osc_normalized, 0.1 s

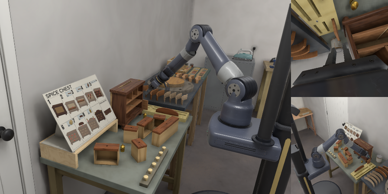R 639 -269 159, 64 0 -77, 0 100 0, 24. Base. Camera 103 1152 685, 34 -88 -35, -92 -38 5

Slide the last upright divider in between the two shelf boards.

[0.032, 0.005, -0.036, 0.000, 0.000, 0.000, 0.57, 0.000, 0.000, 0.000]
